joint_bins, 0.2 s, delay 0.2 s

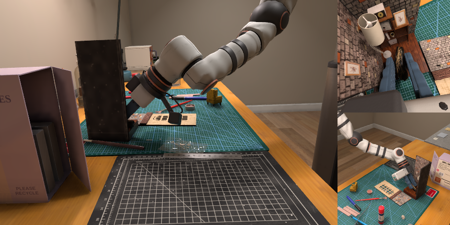R joints 27 7 45 -40 -47 73, 552 -387 42, 44 -57 -69, -80 -60 0, 23. Torso joints 806. Camera 826 76 228, -65 -69 -31, -72 69 -4

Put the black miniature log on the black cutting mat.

117 127 162 139 109 111 33 128
